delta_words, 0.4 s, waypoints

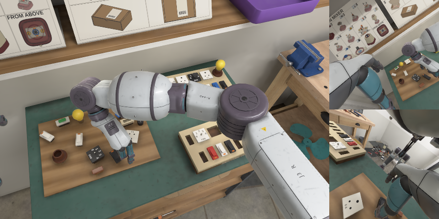R -114 767 350, 0 100 0, 60 0 -80, 61, tips 21 3 153, 21 114 155, 9 54 93. L -328 450 198, 0 100 0, 35 0 -94, 119, tips 22 14 152, 30 -130 154, 6 -130 154. Base. Camera 862, 5 82 57, 100 -5 0

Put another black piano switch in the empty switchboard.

R left 31 down 19 near 5 ccw 1 close 1t500500500i500500500m500500500 L right 0 B500500500
